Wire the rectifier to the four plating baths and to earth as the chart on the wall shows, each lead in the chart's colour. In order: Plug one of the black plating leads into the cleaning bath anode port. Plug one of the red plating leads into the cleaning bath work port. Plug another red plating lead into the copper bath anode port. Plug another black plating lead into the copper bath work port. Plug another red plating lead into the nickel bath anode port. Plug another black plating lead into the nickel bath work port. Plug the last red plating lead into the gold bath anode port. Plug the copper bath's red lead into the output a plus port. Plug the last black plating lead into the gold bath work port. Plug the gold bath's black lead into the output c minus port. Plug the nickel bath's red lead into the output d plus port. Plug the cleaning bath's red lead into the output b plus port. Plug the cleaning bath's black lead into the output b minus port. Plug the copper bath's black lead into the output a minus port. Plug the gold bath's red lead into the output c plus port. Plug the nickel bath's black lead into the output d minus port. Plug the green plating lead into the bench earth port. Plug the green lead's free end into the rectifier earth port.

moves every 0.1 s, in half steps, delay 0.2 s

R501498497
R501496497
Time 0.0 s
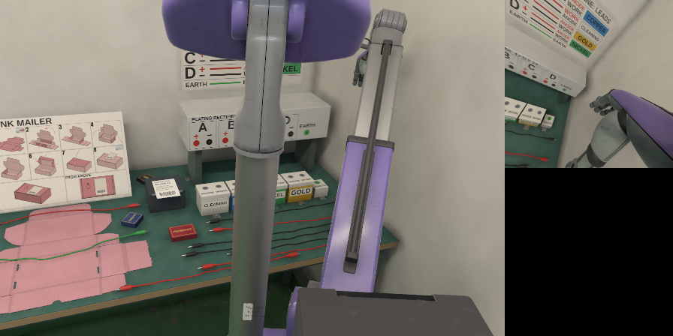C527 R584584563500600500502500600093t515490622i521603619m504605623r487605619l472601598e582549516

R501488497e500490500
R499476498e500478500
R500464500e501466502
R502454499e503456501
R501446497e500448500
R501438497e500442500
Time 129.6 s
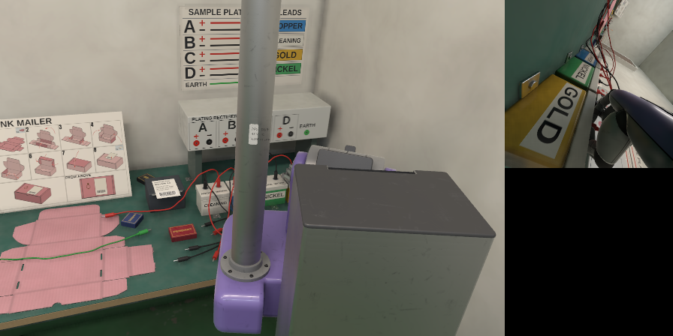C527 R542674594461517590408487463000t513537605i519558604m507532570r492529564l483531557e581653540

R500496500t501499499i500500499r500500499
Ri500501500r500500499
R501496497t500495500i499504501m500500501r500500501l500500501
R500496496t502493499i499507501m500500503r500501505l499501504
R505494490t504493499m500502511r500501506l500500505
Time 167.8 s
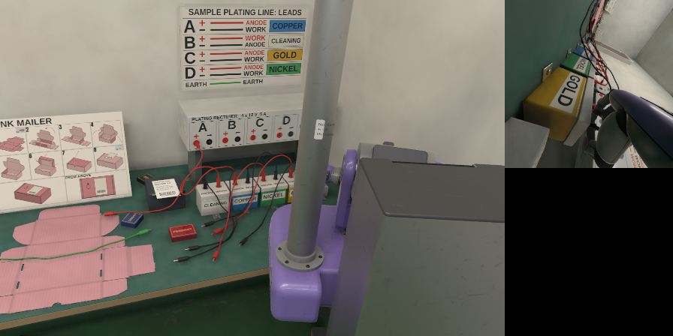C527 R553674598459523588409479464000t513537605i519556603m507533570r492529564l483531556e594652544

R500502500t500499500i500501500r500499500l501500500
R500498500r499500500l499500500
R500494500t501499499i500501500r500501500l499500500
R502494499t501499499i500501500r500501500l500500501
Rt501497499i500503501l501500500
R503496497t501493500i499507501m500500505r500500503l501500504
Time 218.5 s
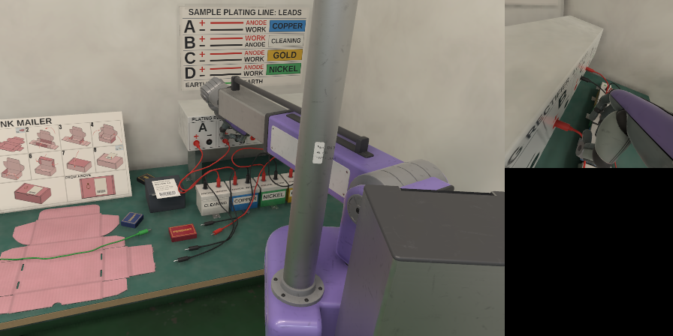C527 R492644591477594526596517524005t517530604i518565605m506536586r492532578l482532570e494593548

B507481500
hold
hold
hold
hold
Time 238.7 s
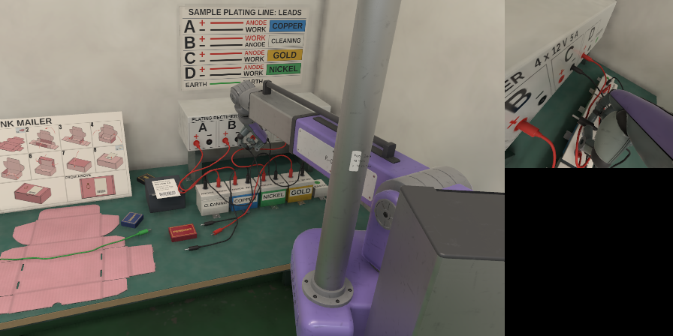C527 R501650586461592508588535532000t518537604i519558604m507532569r492529563l483531555e509595549

R481508550
R487504537t501512493i503488492
R492498524t501510495i502490494l501500501
R496498519
R499496513
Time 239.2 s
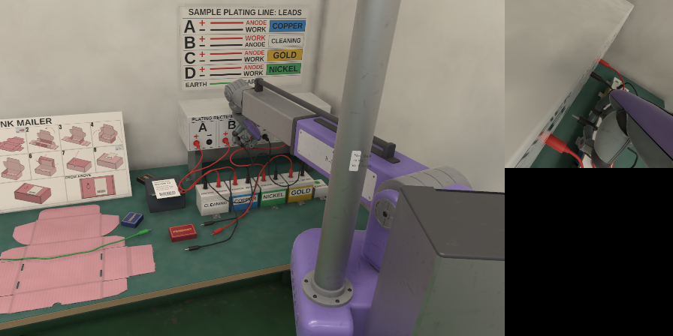C527 R496653597462592506588534532000t518537604i519558604m507532570r492529563l483531556e504597560

R499496509
hold
R500498500t501511494i502489493
Rt501513493i503488492
Rt501514491i503486490
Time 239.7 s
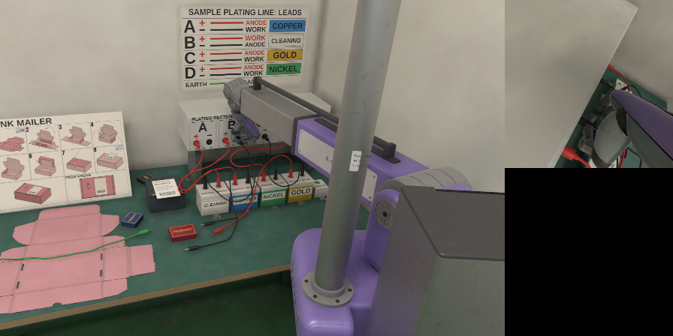C527 R496653600462592506588534532000t518537604i519558604m507532570r492529563l483531556e504597562

Rt502516490i504484489
R501498502t503520486i505481485
R498498505498504501500t503522484i505480484
R497498510497508499500
R496496512497508499500
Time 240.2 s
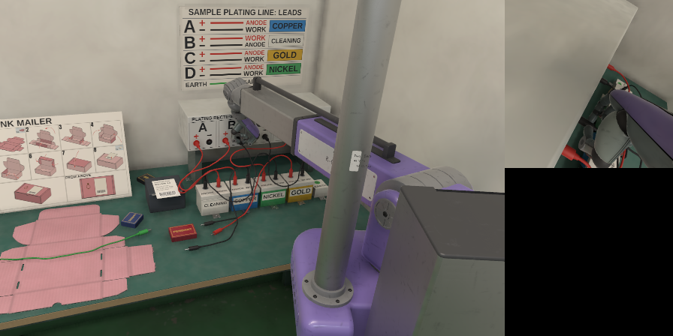C527 R496653600462592506588534532000t518537604i519557603m507532570r492529563l483531556e504597563

R496498512497508499500
R496498512497508499500
R495498515497508499500
R494498517497508499500
R495500515497506499500
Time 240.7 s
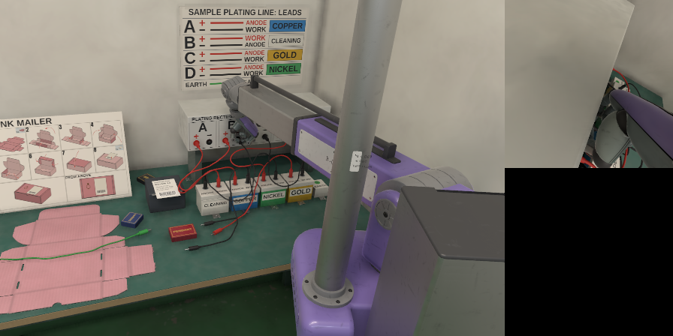C527 R495653602463593507591534524000t515538604i519557603m507532570r492529563l483531556e501597567

R497500510t506522483i504481486
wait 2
Rt504512493i502490494r500500499
R500500504t500499500i499500500r500500501l501500500
Ri500501500r499500500l499500500
R500500500498500501500t500499500r500500499l499500500
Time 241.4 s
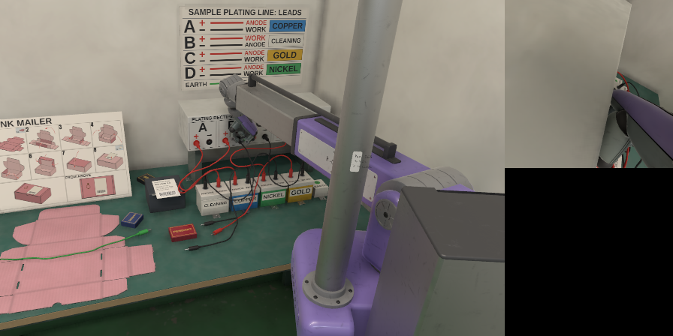C527 R494652603464593507592534521000t515538604i519557603m507532570r492529563l483531556e500596568

Rt501499500i500501500r500500499l500500501
R503498497t501498500l501500500
R503494497t500495500i499504501m500500501r500500501l501500501
R505492496t501493501i498506502m500500503r500500503l500500506
R509484495t503495500i499506501m500502511r499501509l500500507
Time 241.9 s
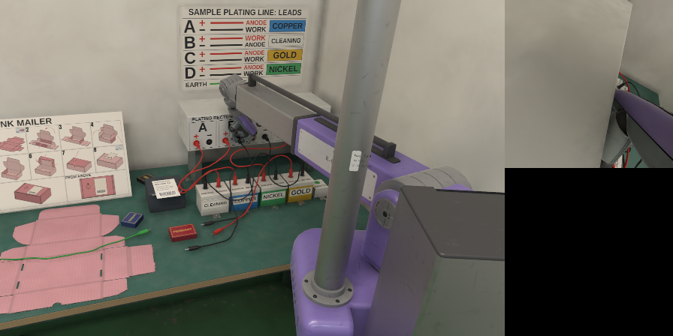C527 R494653603464593506592534521000t515535605i519560604m507532570r492529563l482531556e500596569

R515476488t503499499i500503500m500501508l500501510
R518466474m500501508l500501505
R518460459503496501500i500499500m499501506r500501503
R512460433503490501500r500501503l500501502
R506466412503484503500r500501503l500501503
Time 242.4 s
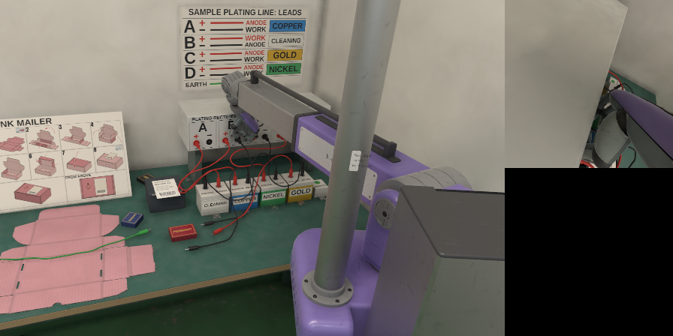C527 R497648600464593506592534521004t517530604i518566605m507533580r491530573l482531565e503591564

R495476388505478502500m500501502r500501504l500501505
R487488374506470504500m500501502
R479498364508462503500
R476506366508456505500m500502502
R471518365508450503500
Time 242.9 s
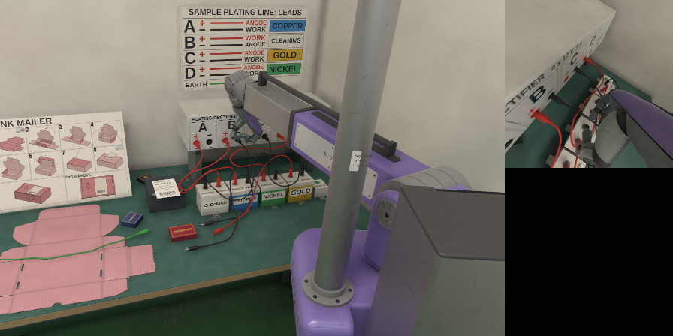C527 R496642576461592504585535538004t518531604i518565605m506535585r492531578l482532570e507588535

R470528372510444503500
R463538377511436502500
R460546387511434502500
R457556395513430499500
R454564404514428497500
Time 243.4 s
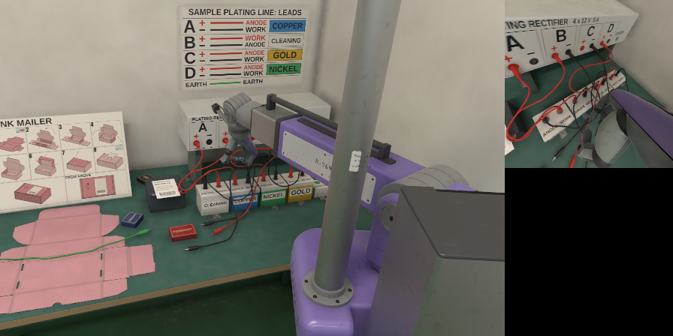C527 R488648544460591493558531576005t518531604i518565605m506536587r492531578l482533570e512596502

R453572418517426495500
R451578429517428495500
R452582437520430496500
R454584443522432496500
R465584449520442496500
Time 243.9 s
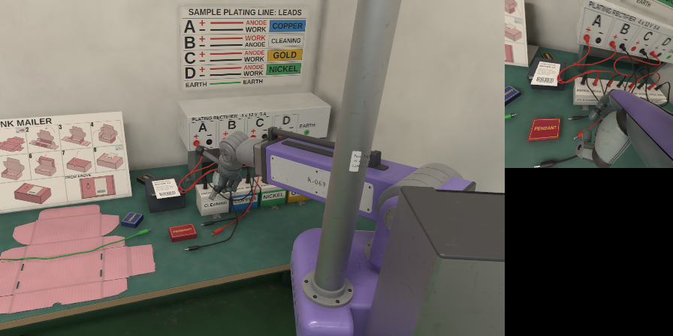C527 R477666523471594484504518598005t518531604i518565605m506536587r492531578l482533570e512612485

R477582457516454496500
R491574467512468498500
R504560477508482499500
R509542486503492501500
R508526493
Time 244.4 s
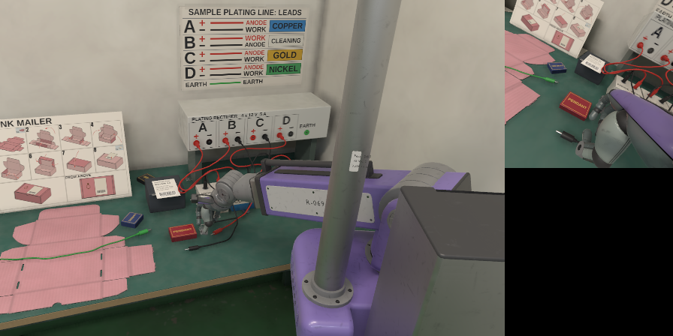C527 R470685512480597488465504594005t518531604i518565605m506536587r492531578l482533570e512629477

R506514498
hold
hold
R502498499
hold
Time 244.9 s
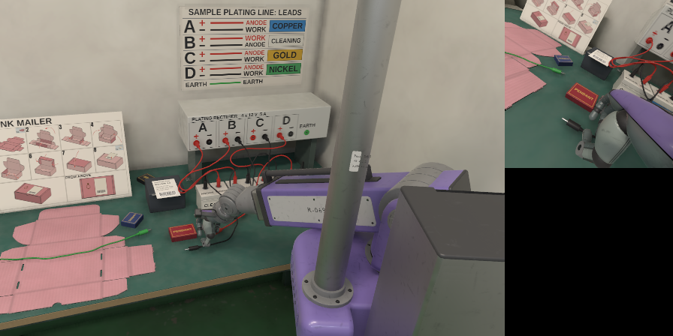C527 R472690510480597488463503593005t518531604i518565605m506536587r492531578l482533570e514632477

hold
R497504499
R492510497
R485518495
R483522494
R485524495502500499500
R490522497
R496518500
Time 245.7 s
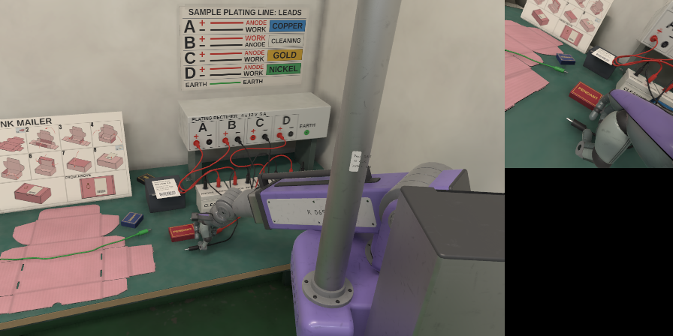C527 R469694509480597488463503593005t518531604i518565605m506536587r492531578l482533570e510636476

R500516500
R502510499
R502506499
hold
hold
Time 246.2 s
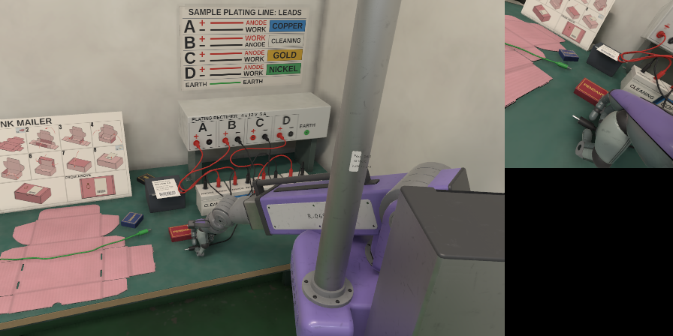C527 R468699509480597489463503593005t518531604i518565605m506536587r492531578l482533570e509639476

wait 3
R501502502
hold
hold
R502500499
Ri500501501
hold
Rt500503500i500497500
Rt500505500i500496500
hold
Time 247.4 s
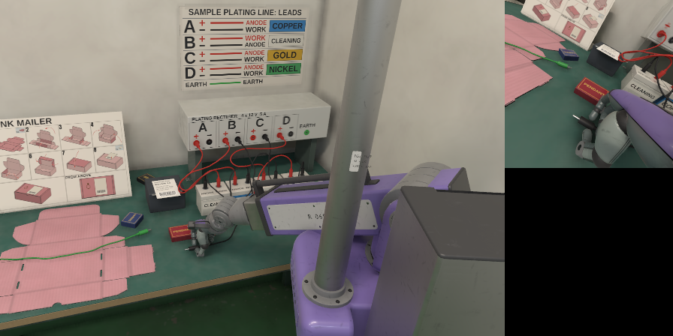C527 R468699509480597489463503593004t518531604i518564604m506536587r492531578l482533570e509639476

Rt500503500i501496500
Rt500502500i501496499
Rt500500499i500497499
Rt501508495i502491495m500499497r500499497l501499498
Rt502515490i503485489m500498496r500499496l501499496
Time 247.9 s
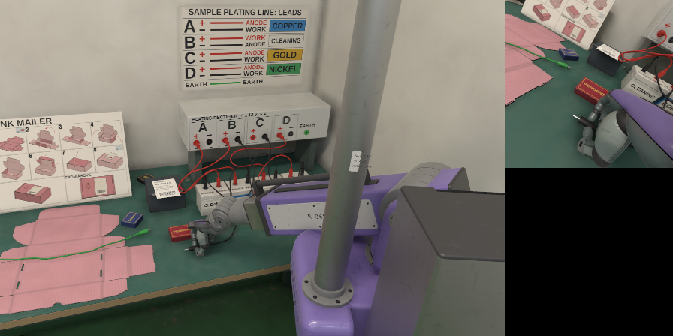C527 R468699509480597489463503593000t518535604i519560604m506536587r492531578l482533570e509639476

Rt502517489i503484488m500498496r500499496l502499496
Rt502514492i502486491m500498496r500499496l502500496
R502494499t501510495i501491495m500498496r500499496l502500496
R502490499t501508496i501493497m500499496r500499496l501499496
R500474500i501492496m500499496r500499496l500499496
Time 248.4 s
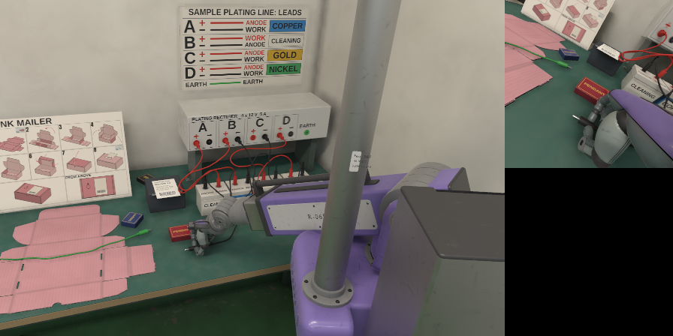C527 R468699509480597489463503593000t518537603i519558603m506534581r492530573l484531564e509639476

R499454503m500499496r500499496l500499496
R496428506t501508495m500499496r500499496
R490404508m500499496r500499496l500500497
R485394512m500499496r500500496
R484394513t501510494i502489494m500500496l500501499
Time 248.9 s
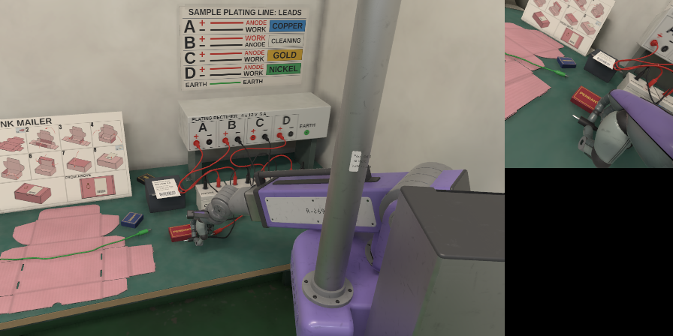C527 R466686510480597489463503593000t518537604i519558604m507532575r492528568l483530558e509628477

R485412512t502512492i503488492r500500497
R488434509t502514491i503486491m500501498r500501497
R494460507t502516489i504485489
Rt501512493i502489493m500500498l501500500
R501494502t501508495i502492495
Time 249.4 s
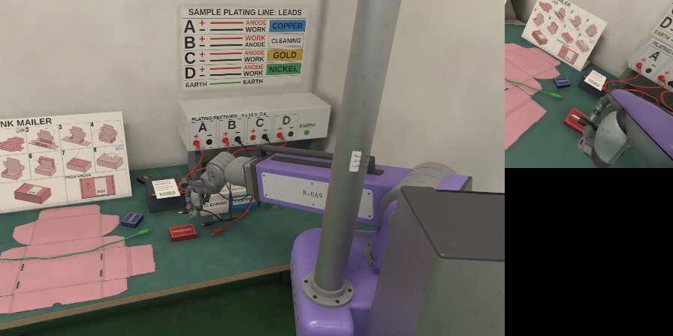C527 R463667513480597489463503593000t518537604i519558604m507532571r492529564l483531557e506613479

hold
hold
B500502500
B502511500
B504525500
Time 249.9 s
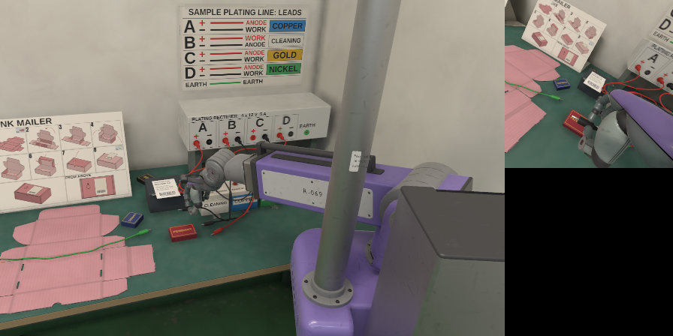C527 R463666513480597489463503593000t518537604i520558603m507532569r492529564l483531556e506613479

B505535500
B505534500
B503523500
hold
hold
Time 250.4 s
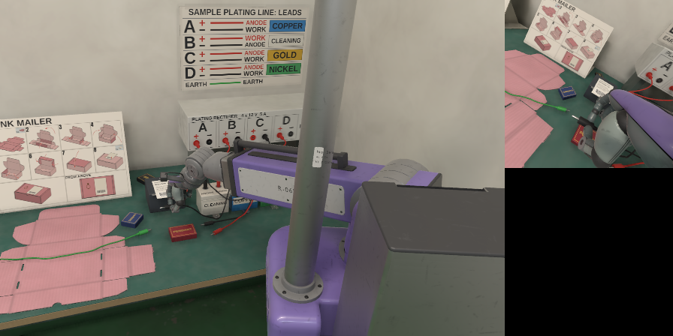C527 R448667515481597489463503593000t518537604i520558603m507532569r492529564l483531556e492613481

hold
hold
hold
hold
hold
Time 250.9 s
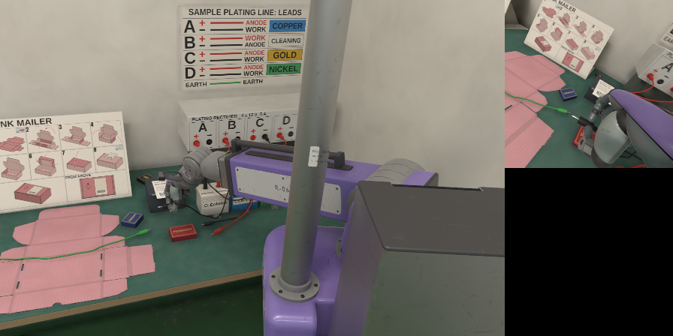C527 R448667515480597489463503593000t518537604i520558603m507532569r492529564l483531556e492613481

R505490509498506501500
R512482521494516502500
R521468537491528504500
R529458553489540504500t502509494i500492496m500500501
R537448567485552506500
R544444579483562507500t502511493i501491495
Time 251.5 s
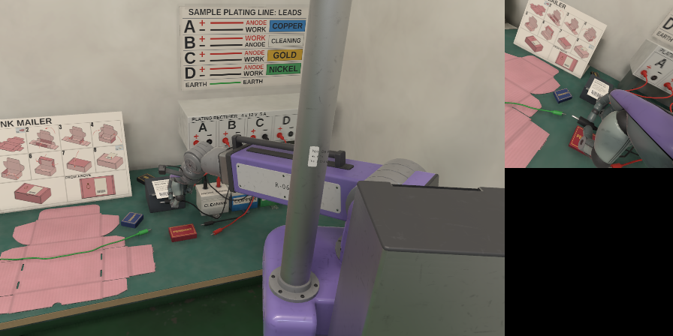C527 R451662520477597488475507597000t518537604i520558603m507532569r492529564l483531556e492608485

R547444587483566505500t501513491i502489493
R547448587483568505500t501515490i503487492
R544456586484570502500t502516489i502485490
R546462585486572501500t502518487i500483488
R543470584487570499500t502519486
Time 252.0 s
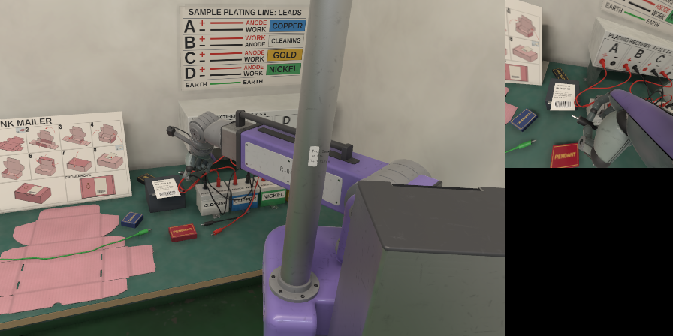C527 R461650540466593489526521594000t518537604i521558604m507532570r492529564l483531556e492596502

R543474584486570497500t502519486
R542480580488570496500
R542488580489568494500
R535500574493562492500
R529510568493554492500
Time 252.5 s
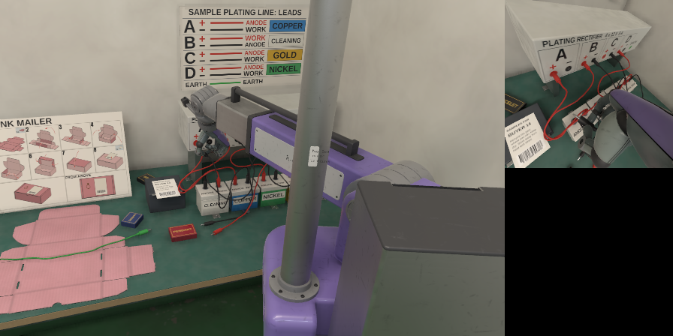C527 R471643560463593499574530561000t519537604i520557604m507532570r492529564l483531556e487590524

R521520554495540493500
R513522540496528495500
R505522524499514496500
R502516512t502515489i502487492m500500499
R501510504t501510492i501492495r499500498l500500499
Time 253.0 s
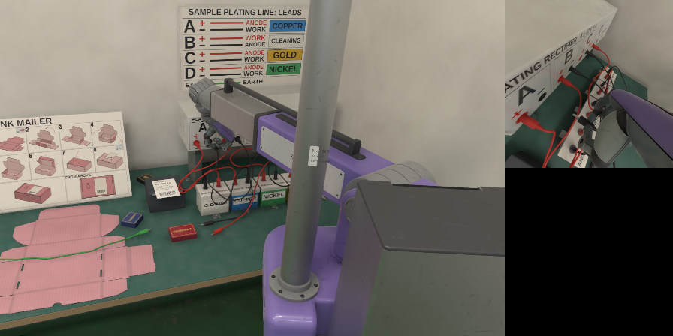C527 R476647575469595507592528528000t519537604i520557604m507532570r492529564l483531556e482593540

Rt501509494i501493497l501500500
Ri501493496l500500501
Rr500500499
hold
hold
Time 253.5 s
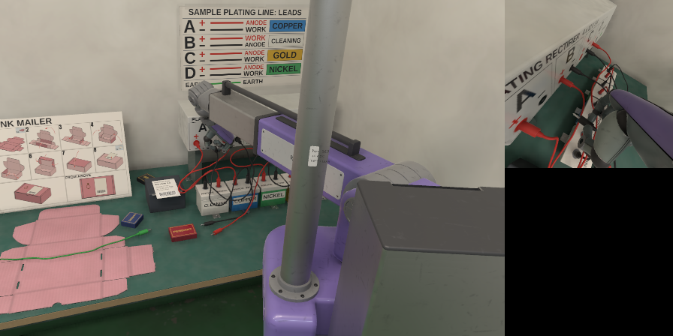C527 R476650576469595507592528528000t519537604i519559605m507532569r492529563l483531556e482594540

R502498499500502500500
R503498501500500500500
R498502511502496499500
R494506528501490497500
R486510546502486495500
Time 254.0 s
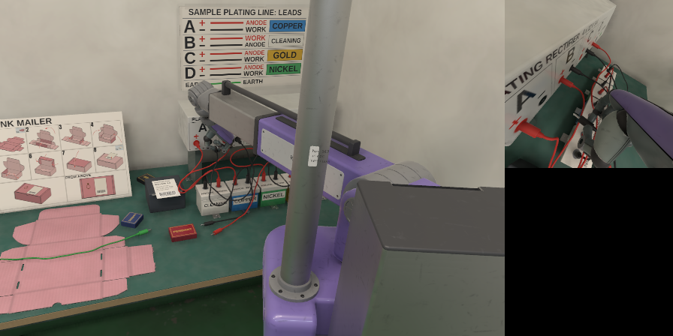C527 R476650576469595507592527528000t519537604i519558604m507532569r492529563l483531556e482595541

R484512558502482495500
R485510551503486497500
R489504539t500510493i502490494m500500501
R492500524503498501500t500512492i502488492
R494498517t500508495i501492495
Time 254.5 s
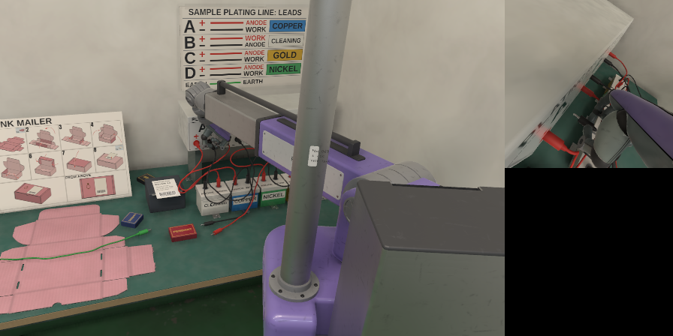C527 R472653588472596505589524538000t519537604i519558604m507532569r492529563l483531556e478598551

R497498510
R498496507
Rt503511493i502490494
R500498504t503513492i502488493
Rt504514490i503487491
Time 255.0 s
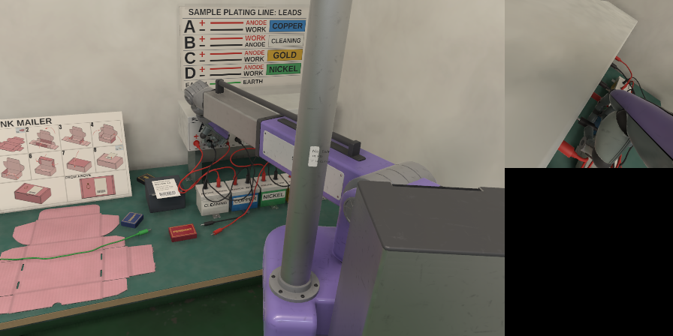C527 R471652591472596506589524539000t517537604i519558604m507532570r492529563l483531556e477598553

Rt504516489i502485490
Rt504518487i500484489
R500498500t505519486
R504498494i503485490
R508498486
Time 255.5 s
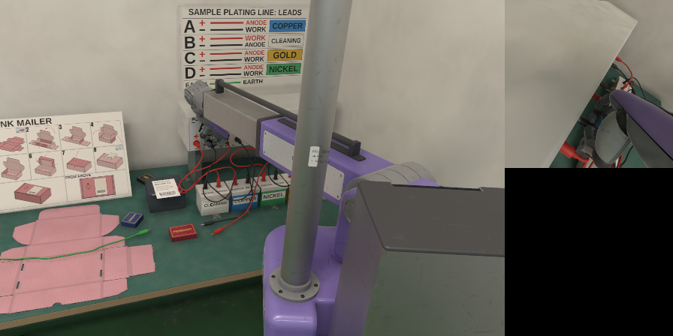C527 R471653591472596506589524539000t517537604i520557603m507532570r492529563l483531556e477598553

R509498479
R508496477t502515488i502489493m500500499
R506496483t501511492i501493497l501500500
Rt501509493i501495498
hold
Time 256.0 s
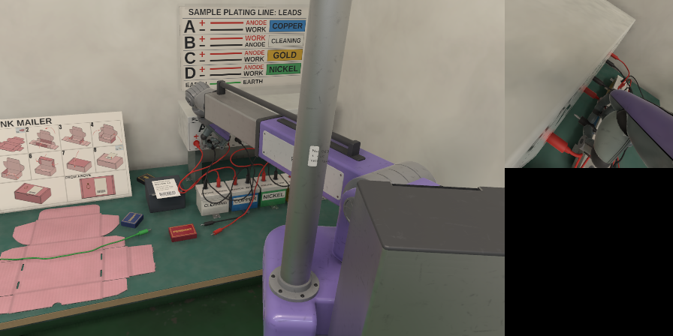C527 R473653587472596506589524539000t519537604i520557603m507532569r492529563l483531556e478598549

Ri501493496l501500501
hold
hold
hold
hold
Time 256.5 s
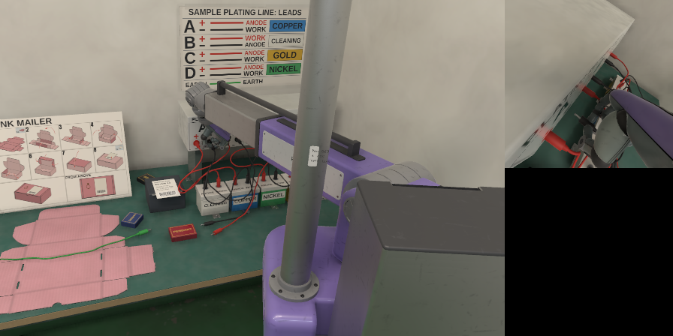C527 R473653587472596506589524539000t519537604i519558604m507532569r492529563l483531556e478598549

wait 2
R500496500499498503500
R500494504500496504500
R497494510500494504500
R496494512500494504500
R496494512500496504500
R498494511
